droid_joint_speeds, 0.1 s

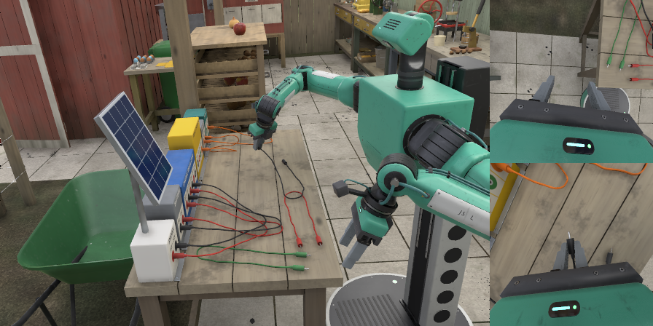R joints 88 71 -90 130 66 -100 117, 473 -391 938, 21 -37 -91, -86 -50 0, 13. L joints 129 105 -108 135 90 -87 17, 396 448 1034, 41 -10 -91, -25 -97 0, 66. Torso joints 585. Base. Camera 661 1137 1610, -8 -90 -44, -99 12 -8

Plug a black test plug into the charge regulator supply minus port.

[0.08, -0.30, -0.09, -0.18, -0.06, 0.26, -0.54, 1.00, -0.01, 0.01, -0.01, 0.01, -0.01, 0.01, 0.00, 0.40, 0.008, 0.000, 0.000, 0.00]
